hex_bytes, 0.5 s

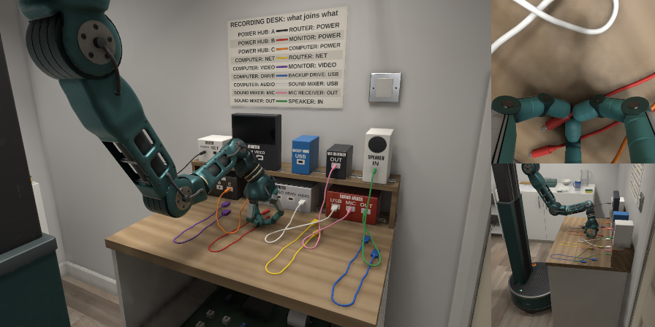R 41 431 884, 4 100 4, -99 4 17, 7, tips 0 -13 137, 8 4 134, -12 7 137. Base. Camera 430, -1 26 97, 100 2 0

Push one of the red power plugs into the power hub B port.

7F17F97FE979566805FFF8008058038017F78088077FC801800800800
